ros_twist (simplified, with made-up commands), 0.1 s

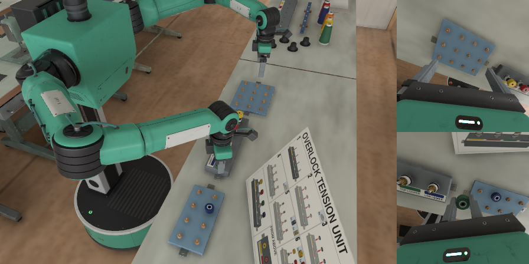R 626 -177 106, 1 -1 -100, 48 -88 1, 27. L 627 346 169, 0 0 -100, 27 -96 0, 110. Base. Camera 799 -753 848, -28 66 -70, 93 37 -2

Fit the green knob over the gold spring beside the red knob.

right_twist: {linear: {x: -0.022, y: 0.225, z: 0.007}, angular: {x: -0.02, y: 0.00, z: 0.46}}
right_gripper: {position: 0.023}
left_twist: {linear: {x: 0.000, y: 0.000, z: 0.000}, angular: {x: 0.00, y: 0.00, z: 0.00}}
left_gripper: {position: 0.110}
cmd_vel: {linear: {x: 0.000, y: 0.000}, angular: {z: 0.00}}
